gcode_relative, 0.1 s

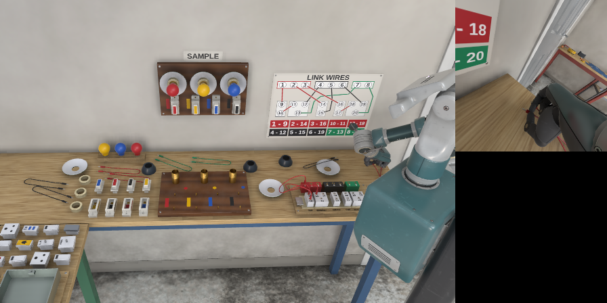R 384 -501 874, 12 -16 -98, -38 -92 10, 0, tips 18 37 106, 19 52 108, 6 45 63, -10 42 57, -22 41 51. Base. Camera -174 769 1916, 59 -51 -63, -63 -77 3

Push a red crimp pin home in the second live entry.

G91 G1 X0.0 Y0.0 Z0.0 A0.0 B0.0 C0.0 S0.1
